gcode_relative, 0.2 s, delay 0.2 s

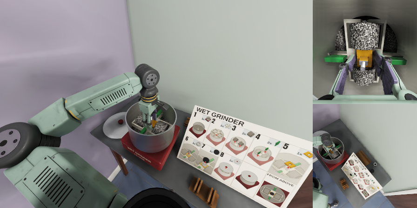R 598 27 187, 4 -3 -100, -86 50 -5, 51. Base. Camera 242 1 581, 78 0 -62, 1 -100 0

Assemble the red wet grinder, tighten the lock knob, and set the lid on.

G91 G1 X0.9 Y0.0 Z15.5 A0.0 B0.0 C0.0 S50.6
